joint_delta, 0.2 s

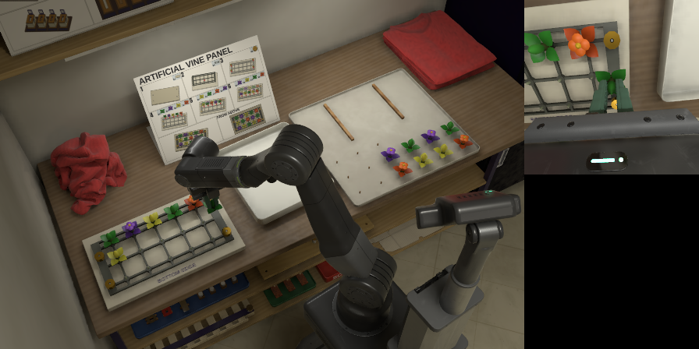R joints -31 34 83 -1 62 37, 522 196 100, 0 -1 -100, -11 -99 1, 12. Torso joints 411. Base. Camera -438 561 1520, 53 -30 -79, -55 -84 -5

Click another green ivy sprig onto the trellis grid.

R452530445503523546488 B500500500
